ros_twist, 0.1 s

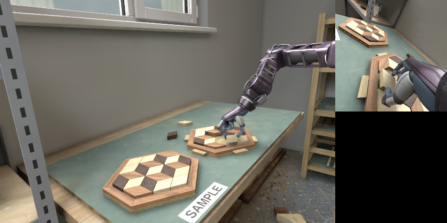R 445 -85 52, -4 22 -97, 99 16 0, 21, tips 13 16 91, 14 60 92, 5 38 53, -8 36 47, -18 35 43. Base. Camera 378 679 359, 36 -90 -26, -93 -36 -5

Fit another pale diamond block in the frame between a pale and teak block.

twist: {linear: {x: -0.006, y: 0.001, z: -0.032}, angular: {x: -0.47, y: -0.06, z: 0.00}}
gripper: {position: 0.006}
thumb: {thumb_x: 0.000, thumb_y: 0.000, thumb_z: 0.000}
index: {index_x: 0.000, index_y: 0.000, index_z: 0.000}
middle: {middle_x: 0.000, middle_y: 0.000, middle_z: 0.000}
ring: {ring_x: 0.000, ring_y: 0.000, ring_z: 0.000}
little: {little_x: 0.000, little_y: 0.000, little_z: 0.000}
cmd_vel: {linear: {x: 0.000, y: 0.000}, angular: {z: 0.00}}
